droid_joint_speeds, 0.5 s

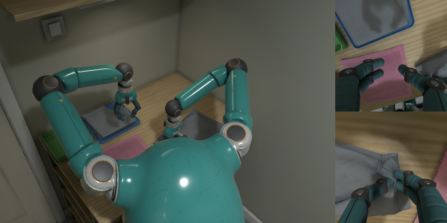R joints 125 60 -103 135 89 -65 -17, 343 -110 827, 0 0 -100, -45 89 0, 0, tips 0 -3 145, 12 11 146, -12 12 146. L joints 139 53 -99 103 -64 76 -22, 467 59 959, 0 0 -100, -8 -100 0, 26, tips 0 22 145, 12 -21 146, -12 -21 146. Torso joints 395. Base. Camera -436 239 1820, 68 -28 -67, -35 -94 4

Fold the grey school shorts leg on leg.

[-0.02, 0.00, -0.01, 0.01, -0.03, 0.01, 0.01, 1.00, 0.000, 0.000, 0.000, 0.000, 0.000, 0.000, 0.000, 0.000, 0.000, 0.00, 0.00, 0.00, 0.00, 0.00, 0.00, 0.00, 0.79, 0.000, 0.000, 0.000, 0.000, 0.000, 0.000, 0.000, 0.000, 0.000, 0.000, 0.000, 0.000, 0.000]
